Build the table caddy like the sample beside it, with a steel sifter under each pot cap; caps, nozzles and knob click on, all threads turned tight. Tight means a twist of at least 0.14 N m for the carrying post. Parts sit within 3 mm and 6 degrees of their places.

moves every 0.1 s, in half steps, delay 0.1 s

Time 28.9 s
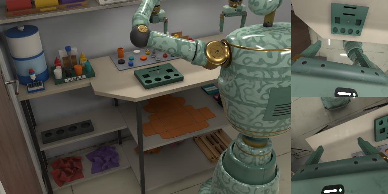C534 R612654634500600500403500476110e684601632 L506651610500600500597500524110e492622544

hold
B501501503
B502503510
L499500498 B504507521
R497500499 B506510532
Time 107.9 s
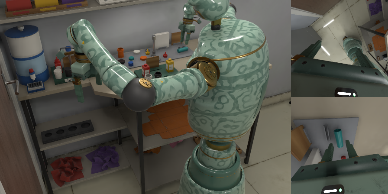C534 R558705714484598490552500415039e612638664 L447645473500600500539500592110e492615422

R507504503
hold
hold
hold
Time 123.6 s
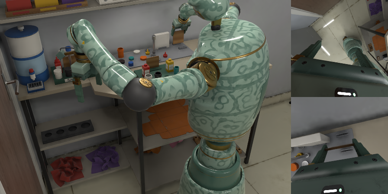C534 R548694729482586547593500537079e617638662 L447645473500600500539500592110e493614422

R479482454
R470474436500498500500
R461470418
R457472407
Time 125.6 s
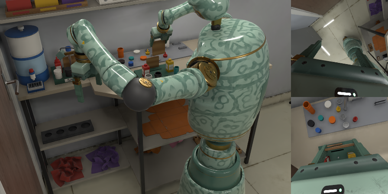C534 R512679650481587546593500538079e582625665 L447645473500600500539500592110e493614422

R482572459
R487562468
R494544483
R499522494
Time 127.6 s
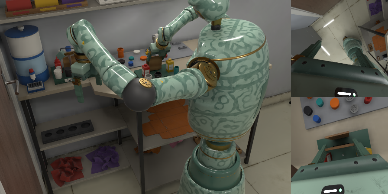C534 R507698641474587543592509538079e575632665 L447645473500600500539500592110e493614422

R503508501501500497500
R500504496503500493500
R497504495505500490500
R496504498505500490500
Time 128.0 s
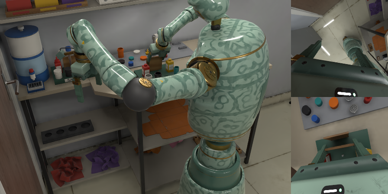C534 R508699642476587543592507538079e574633664 L447645473500600500539500592110e493614422

R496504498502500492500
hold
hold
hold
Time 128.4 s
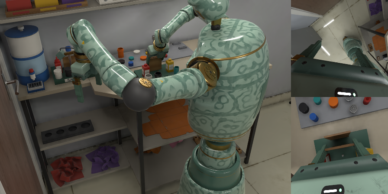C534 R507700641481587545593501538079e569632663 L447645473500600500539500592110e493614422

hold
R500506500
R500514500
R502514499
R502512499
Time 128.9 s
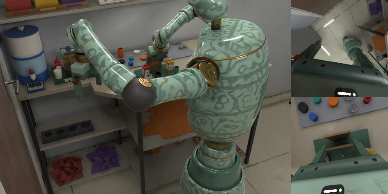C534 R507702641481587545593501538079e569633663 L447645473500600500539500592110e493614422

hold
R500504500500500500510
R500502500500500500507
hold
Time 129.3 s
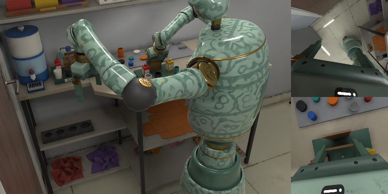C534 R507703641481587545593501538081e569634663 L447645473500600500539500592110e493614422

hold
R502494499
R502476499
R500456500
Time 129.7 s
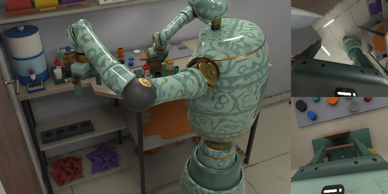C534 R507703641481587545593501538086e569634663 L447645473500600500539500592110e493614422

R500442504
R501440516
R505454542504500502500
R509474567508502502500
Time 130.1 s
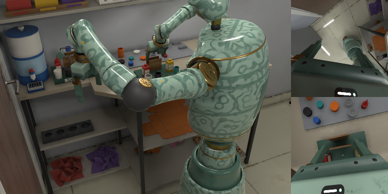C534 R507693642481587545593501538086e572629664 L447645473500600500539500592110e493614422

R512486591509502504500
R512490608511500503500
R513490614512500504500
R513490614512500504524
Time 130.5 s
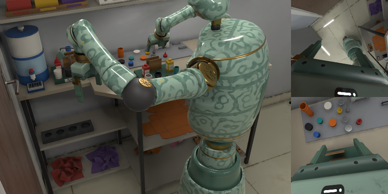C534 R508688661479584551593501537086e584631666 L447645473500600500539500592110e493614422

R512488615512500504500
R512490615512500504500
R512490615512500504500
R513490614513500506500e525500499
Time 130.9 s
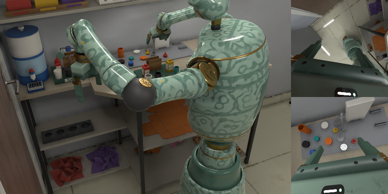C534 R510686685477578557593500537110e594634666 L447645473500600500539500592110e493614422

R513490614513500506500
R512488615513500506500
R512494615512500504500
R512498612512500504500
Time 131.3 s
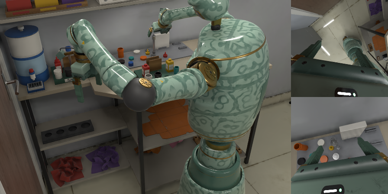C534 R513684709474572564593500537110e599634666 L447645473500600500539500592110e493614422

R514504604512500504500
R516510591510500505500
R512520565508500505500
R508526540506500501500
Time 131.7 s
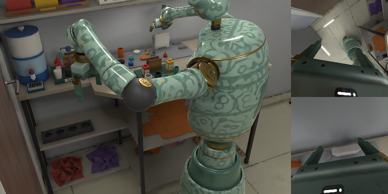C534 R516685731473566570593500537110e598636666 L447645473500600500539500592110e493614422

R503518517
hold
R500500500501500502500
hold
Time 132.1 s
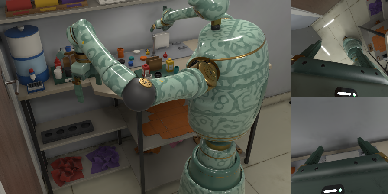C534 R517689737472565571593500537110e596637666 L447645473500600500539500592110e493614422

hold
R498508504500498500500
R498518508
R498526508
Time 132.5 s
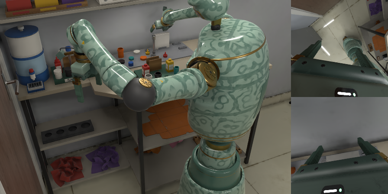C534 R517689737472564571593500537110e596637666 L447645473500600500539500592110e493614422

R499528503
R500528500
R502526499
R502528499
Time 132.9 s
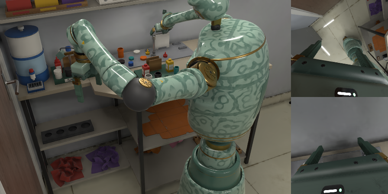C534 R516695738471564571593500538110e594639667 L447645473500600500539500592110e493614422

R502528499
R500528500
R500528500
R500526500e490504499
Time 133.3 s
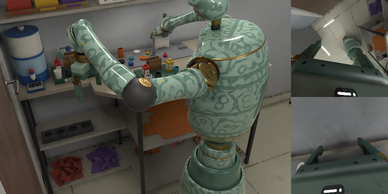C534 R516701738471564571593500538110e592641666 L447645473500600500539500592110e493614422

R502522499e488498500
R502512499e491498501
R502504499e496500500
R500500500e500504500
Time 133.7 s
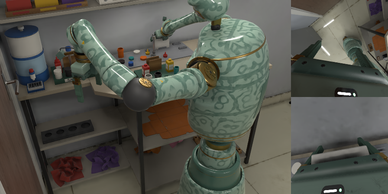C534 R516706738471564571593500538110e590641666 L447645473500600500539500592110e493614422

R500500500
hold
R500498500500500500492
hold
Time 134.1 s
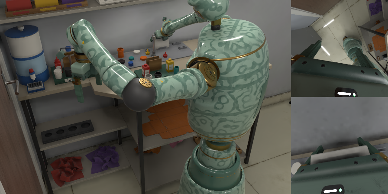C534 R516707738471565571593500538110e590641666 L447645473500600500539500592110e493614422

hold
hold
R502498499
R502480499
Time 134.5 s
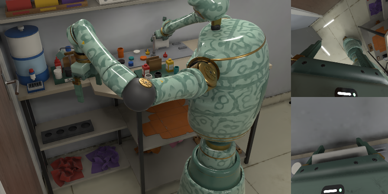C534 R516706738471565571593500538103e590641666 L447645473500600500539500592110e493614422

R501458497
R505430485
R512412469
R520412448
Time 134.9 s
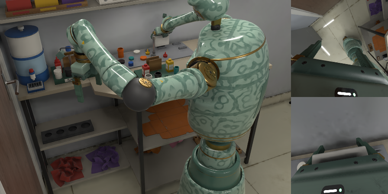C534 R516698737471564571593500538102e594639667 L447645473500600500539500592110e493614422

R524424429
R524448413
R518468402
R503480395
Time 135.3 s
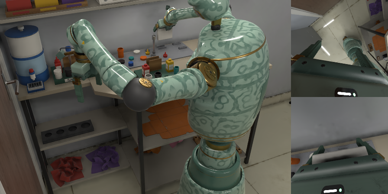C534 R521683723471564571593500538102e607636665 L447645473500600500539500592110e493614422

R490486391
R481488389
R479492389500500500500
R480492390e463490509
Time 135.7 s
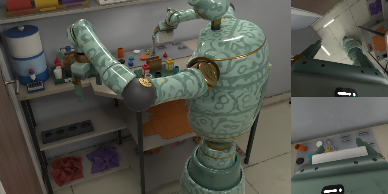C534 R520679701471564571593500538102e609636665 L447645473500600500539500592110e493614422

R480492390e451484509
R479490389
R480492390
R480492390502498499500
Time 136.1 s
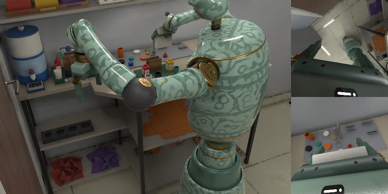C534 R517678678471564571593501537102e600634666 L447645473500600500539500592110e493614422

R479492389
R480492388e393462490
R479494389
R479498393
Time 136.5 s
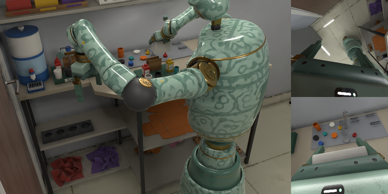C534 R513676655471564571592500538102e581629666 L447645473500600500539500592110e493614422

R482508406500500500500
R490522438
R498534471
R502526492
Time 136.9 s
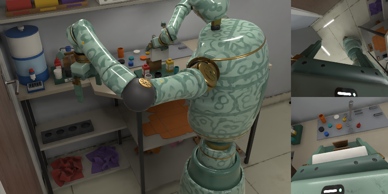C534 R510678636471564571592500538102e559620658 L447645473500600500539500592110e493614422

hold
hold
hold
R486506534488500496500
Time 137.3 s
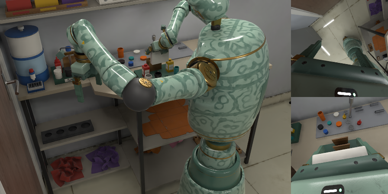C534 R510682635471564571593500538102e557622657 L447645473500600500539500592110e493614422

R473514571476502491500
R470516593470502490500
R470512589473500491500
R478510563481500495500
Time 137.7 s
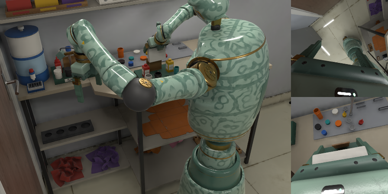C534 R505684647475575562593500537102e569631663 L447645473500600500539500592110e493614422

R488510533489500497500
R495514515
R499516506
R499512506
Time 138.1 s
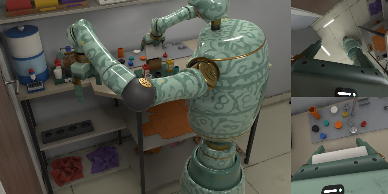C534 R501686656478581554593501537102e575634665 L447645473500600500539500592110e493614422

R498504508
R498498504508500505500
R501496497516498507500
R505494490524498509500
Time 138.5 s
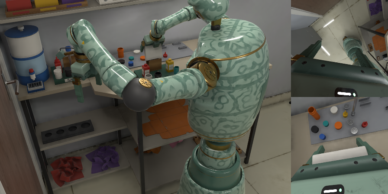C534 R501688657477579556593501537102e575635665 L447645473500600500539500592110e493614422

R506494487528500511500
R504500488522500510500
R502504492516500507500
R502504496
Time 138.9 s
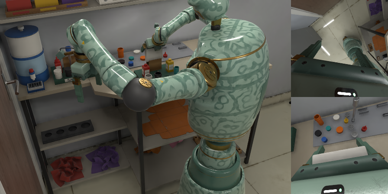C534 R502687655471567568593501538102e571636664 L447645473500600500539500592110e493614422

R502502499503500501500
R502500499
hold
R502500499
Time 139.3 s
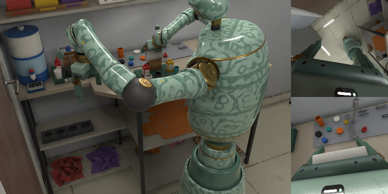C534 R502688654470564571593501538102e570637664 L447645473500600500539500592110e493614422

R502512499
R502528499
R501540502
R501546502
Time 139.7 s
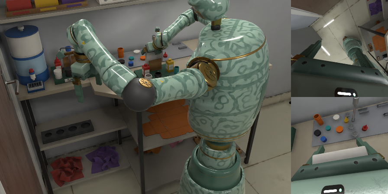C534 R502692654470564571593501538102e570638664 L447645473500600500539500592110e493614422

R502546499
R502540499
R500526500
R500512500500500500508
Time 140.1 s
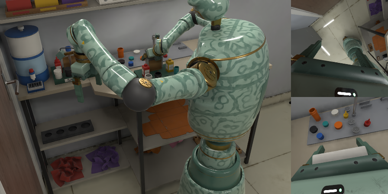C534 R502701654471564571593501538102e569643663 L447645473500600500539500592110e493614422

R502506499
R502498499
R502482499e501486502
R500464500e505476504
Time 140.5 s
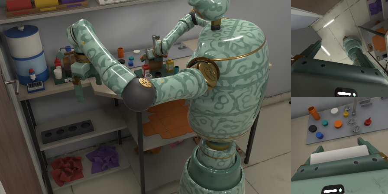C534 R502702654471564571593501538110e568644663 L447645473500600500539500592110e493614422

R500444500
R500430500
R500436500
R501450502
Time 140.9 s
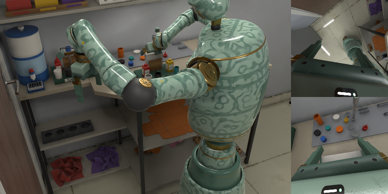C534 R502690654470564571593501538110e570638663 L447645473500600500539500592110e493614422

R505460509497498499500
R512470519493496497500
R527502544484494493500
R542534568475490490500
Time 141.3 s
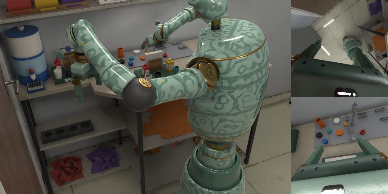C534 R503683657470567568592501540110e574634665 L447645473500600500539500592110e493614422

R550552582471486487500
R553556582470486486460
R552554581471484483460
R551552579472484484460
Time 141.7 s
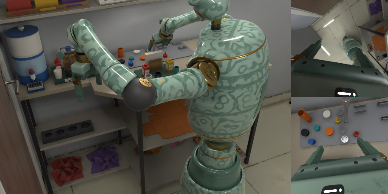C534 R513693674472582550588501548092e596638666 L447645473500600500539500592110e493614422

R551552579472484484463
R550550575473486483500
R536540555481488488500
R523534533490492492500
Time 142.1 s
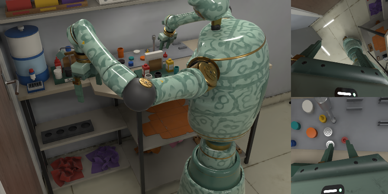C534 R523704691478592531582501557040e606639665 L447645473500600500539500592110e493614422

R511518514495496496500
R505506504
hold
hold
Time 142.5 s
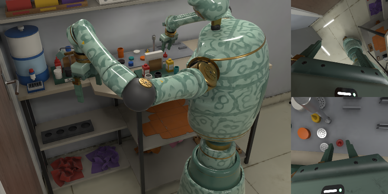C534 R525708694479594527580501559040e606639665 L447645473500600500539500592110e493614422

R499510498
R500524500
R500536500
R500538500502500499500
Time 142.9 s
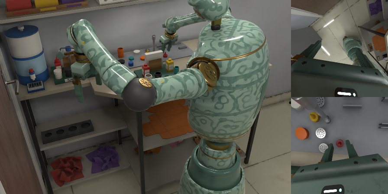C534 R525711694479594527581501559040e605640665 L447645473500600500539500592110e493614422

R502534499
R502526499
R502514499
R500506500
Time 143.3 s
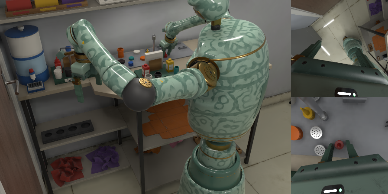C534 R525718694480594528580500559040e603641666 L447645473500600500539500592110e493614422

hold
hold
R500500500500500500460
hold
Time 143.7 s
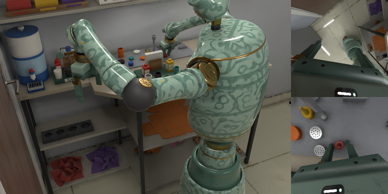C534 R524718694480594528580500559040e603642666 L447645473500600500539500592110e493614422

hold
hold
R502496499
R501482497
R496462490
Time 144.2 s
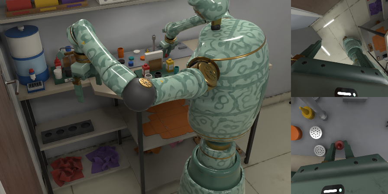C534 R525718694480594528580500559027e603642666 L447645473500600500539500592110e493614422

R487446468
R478438445e497482502
R472436431
R468436426
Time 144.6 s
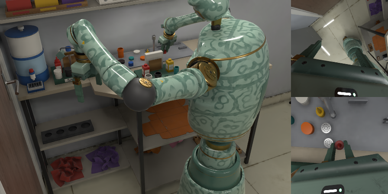C534 R522706686479594528581500559027e604639666 L447645473500600500539500592110e493614422

R467436424
R469436423
R468436421500500500500
R468438421
